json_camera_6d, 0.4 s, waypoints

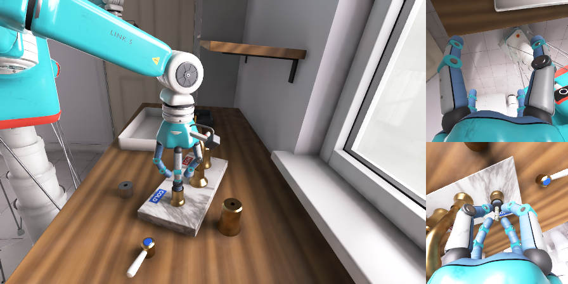R -78 67 456, -8 90 44, -99 -1 -16, 25, tips 0 -19 123, 19 0 123, 0 19 123, -19 0 123. L -430 -408 933, -9 90 44, 67 38 -64, 126, tips 0 73 123, 73 0 123, 0 -73 123, -73 0 123. Base. Camera 379, 9 -89 -44
{"right": {"position": [-0.078, 0.067, 0.456], "rotation": [0.137, 0.443, -0.886, -0.987, -0.011, -0.158], "gripper": 0.025, "thumb": [0.000, -0.019, 0.123], "index": [0.019, 0.000, 0.123], "middle": [0.000, 0.019, 0.123], "ring": [-0.019, 0.000, 0.123]}, "left": {"position": [-0.430, -0.408, 0.933], "rotation": [0.740, -0.235, 0.630, 0.667, 0.379, -0.642], "gripper": 0.126, "thumb": [0.000, 0.073, 0.123], "index": [0.073, 0.000, 0.123], "middle": [0.000, -0.073, 0.123], "ring": [-0.073, 0.000, 0.123]}, "base": [0.000, 0.000, 0.000]}

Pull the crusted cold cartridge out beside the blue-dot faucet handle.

{"right": {"position": [-0.077, 0.069, 0.458], "rotation": [0.136, 0.443, -0.886, -0.988, -0.010, -0.157], "gripper": 0.010, "thumb": [0.000, -0.011, 0.123], "index": [0.011, 0.000, 0.123], "middle": [0.000, 0.012, 0.123], "ring": [-0.011, 0.000, 0.123]}, "left": {"position": [-0.430, -0.408, 0.933], "rotation": [0.740, -0.236, 0.630, 0.667, 0.379, -0.642], "gripper": 0.126, "thumb": [0.000, 0.073, 0.123], "index": [0.073, 0.000, 0.123], "middle": [0.000, -0.073, 0.123], "ring": [-0.073, 0.000, 0.123]}, "base": [0.000, 0.000, 0.000]}
